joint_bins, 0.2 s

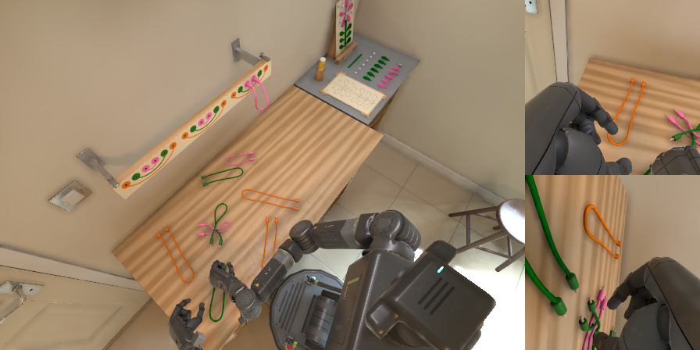R joints 39 -2 -71 88 -26 -100 22, 469 18 73, 35 -67 -65, 91 42 5, 16, tips 15 25 124, 15 69 125, 6 43 74, -10 40 66, -21 39 60. L joints 25 52 -24 122 53 -56 69, 466 169 204, 12 -70 -71, -99 -16 0, 17, tips 15 -25 125, 15 -69 125, 6 -43 74, -10 -40 66, -21 -39 60. Torso joints 333. Base. Camera 241 94 1100, 22 -42 -88, -91 -42 -2

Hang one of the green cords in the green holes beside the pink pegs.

128 126 128 126 128 128 128 42 128 128 128 128 128 128 128 128 128 128 128 128 128 128 128 127 129 129 127 130 130 126 45 128 128 128 128 128 128 128 128 128 128 128 128 128 128 128 128 128 127 128
